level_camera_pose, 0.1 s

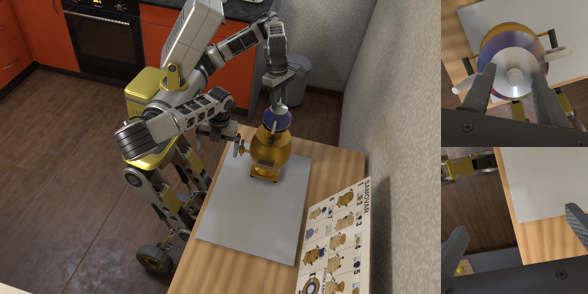R 30 888 826, 0 100 0, 96 0 -27, 110. L 243 829 999, 17 97 -17, -73 1 -69, 42. Base. Camera 1202, 3 73 69, 100 -5 0
R507722457500600500596500473110 L561707500517597483427501431042 B500500500

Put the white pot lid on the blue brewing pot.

L561706500
